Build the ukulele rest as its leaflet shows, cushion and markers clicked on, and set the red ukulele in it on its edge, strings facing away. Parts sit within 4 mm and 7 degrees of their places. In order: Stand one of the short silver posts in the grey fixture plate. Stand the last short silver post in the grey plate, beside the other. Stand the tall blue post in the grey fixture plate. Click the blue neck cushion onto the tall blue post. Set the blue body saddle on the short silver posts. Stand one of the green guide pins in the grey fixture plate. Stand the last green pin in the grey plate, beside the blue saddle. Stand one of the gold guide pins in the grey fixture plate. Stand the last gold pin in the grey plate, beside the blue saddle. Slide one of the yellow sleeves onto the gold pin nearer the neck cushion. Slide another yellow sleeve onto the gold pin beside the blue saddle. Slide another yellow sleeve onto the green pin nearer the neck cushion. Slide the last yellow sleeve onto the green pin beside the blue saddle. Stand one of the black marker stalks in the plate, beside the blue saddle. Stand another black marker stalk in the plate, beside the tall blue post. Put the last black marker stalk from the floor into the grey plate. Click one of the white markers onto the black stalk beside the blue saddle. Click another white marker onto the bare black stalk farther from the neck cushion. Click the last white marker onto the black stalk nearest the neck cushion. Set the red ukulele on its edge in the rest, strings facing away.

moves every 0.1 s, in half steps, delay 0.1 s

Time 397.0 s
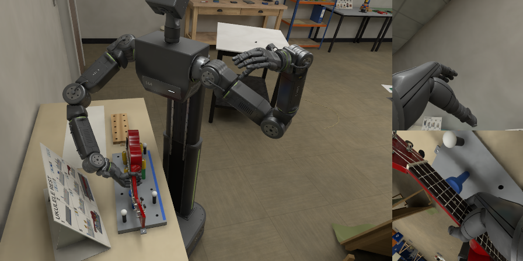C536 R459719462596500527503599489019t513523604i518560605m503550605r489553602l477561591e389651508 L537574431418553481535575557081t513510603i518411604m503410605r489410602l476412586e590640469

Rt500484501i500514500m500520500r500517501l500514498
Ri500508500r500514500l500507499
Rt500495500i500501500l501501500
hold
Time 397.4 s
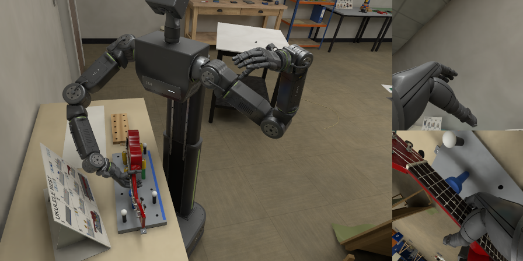C536 R459719462596500527503599489058t512504605i518577606m503573606r489573603l477578591e389651508 L537574431418553481535575557081t513510603i518411604m503410605r489410602l476412586e590640469

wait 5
R500500502
hold
hold
R499500504
hold
hold
hold
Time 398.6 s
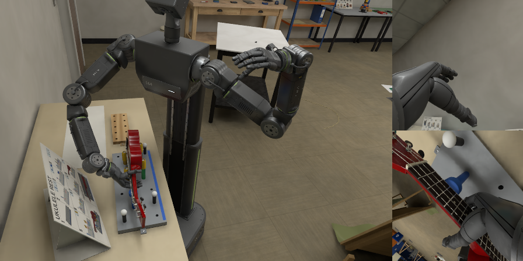C536 R459720462596500527503599489060t512503605i518575606m503576605r489576602l477576591e389652508 L537574431418553481535575557081t513510603i518411604m503410605r489410602l476412586e590640469

hold
R500502502497500505500t500494500i500506500m500506500r500506500l499506498
R498502502495500515500
R496502501493500525500
R494502501491500531500
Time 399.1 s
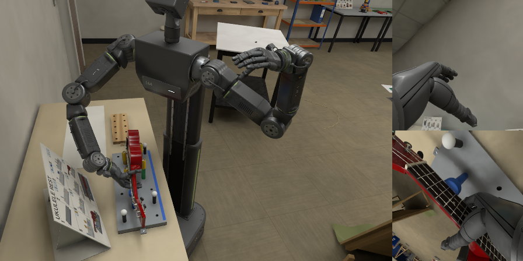C536 R459720462596506527498599487070t512498605i518581606m503581606r489581602l477580590e388651508 L537574431418553481535575557081t513510603i518411604m503410605r489410602l476412586e590640469

R494500501491500535500
R494498501488500536500
R492494500488498538500
R490490500490500539500
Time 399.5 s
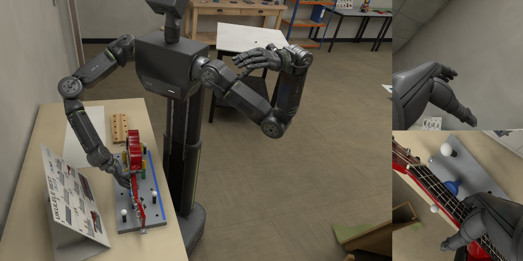C536 R458721461593528526477595481072t512497605i518581606m503581605r489582602l477581589e386642504 L537574431418553481535575557081t513510603i518411604m503410605r489410602l476412586e590640469

R490490500490500537500e510434463
R489490502490500537500e513444468
R491490502490498537500e519452469
R489488502490500537500e518456473
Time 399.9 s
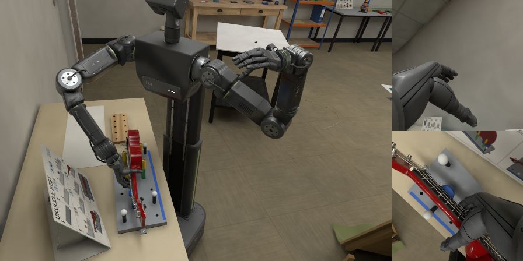C536 R456721461584549523456586475072t512497605i518581606m503581605r489582602l477581589e388630498 L537574431418553481535575557081t513510603i518411604m503410605r489410602l476412586e590640469

R482478498489500534500e512460480
R471466494489500530500e495466497
R455446490492500527500e472474518
R441430487493500521500e459470530
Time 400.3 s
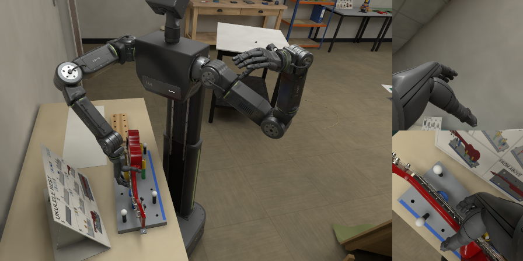C536 R452717460572567520440574470072t512497605i518581606m503581605r489582602l477581589e389623494 L537574431418553481535575557081t513510603i518411604m503410605r489410602l476412586e590640469

R437416487496500518500e456454534
R445408488497500512500e468440524
R463406492498500508500
R480412498
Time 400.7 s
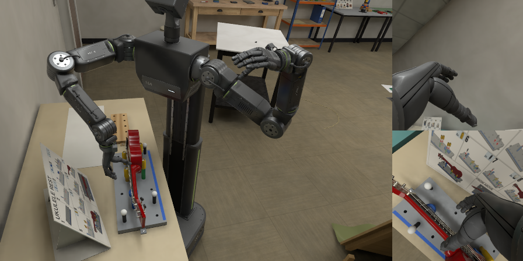C536 R441703457564574517432566468072t512497605i518581606m503581605r489582602l477581589e382615499 L537574431418553481535575556081t513510603i518411604m503410605r489410602l476412586e590640469

R494430501
R497450503
R499472504
R500486502
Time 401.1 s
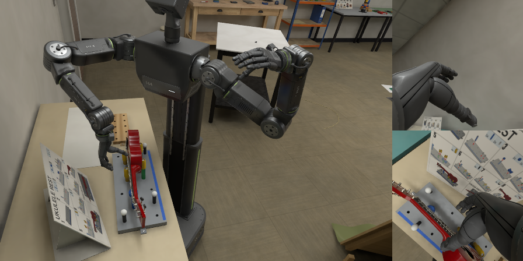C536 R440691457564575517431565468072t512497605i518581606m503581605r489582602l477581589e379607502 L537574431418553481535575557081t513510603i518411604m503410605r489410602l476412586e590640469

hold
hold
hold
hold
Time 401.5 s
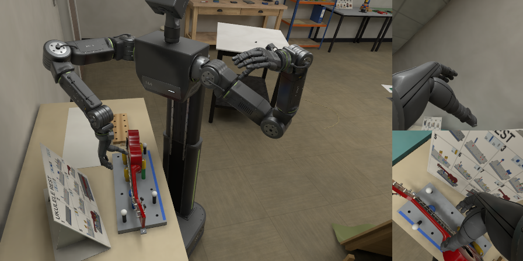C536 R440690456564575517432565468072t512497605i518581606m503581605r489582602l477581589e379606503 L537574431418553481535575557081t513510603i518411604m503410605r489410602l476412586e590640469

hold
hold
hold
hold
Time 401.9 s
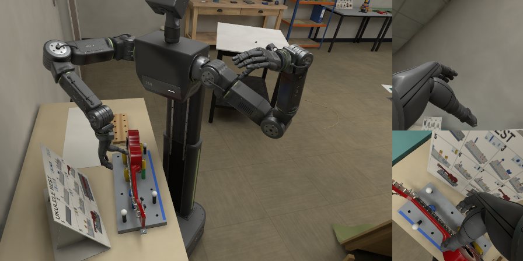C536 R440690456564575517432565468072t512497605i518581606m503581605r489582602l477581589e379606503 L537574431418553481535575557081t513510603i518411604m503410605r489410602l476412586e590640469

hold
hold
hold
hold
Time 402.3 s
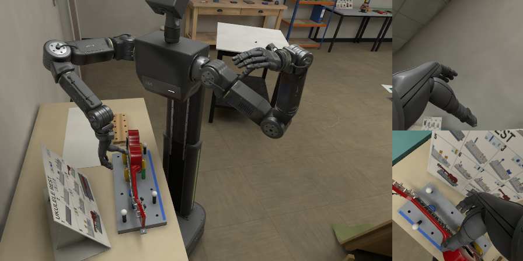C536 R440690456564575517432565468072t512497605i518581606m503581605r489582602l477581589e379606503 L537574431418553481535575557081t513510603i518411604m503410605r489410602l476412586e590640469

done
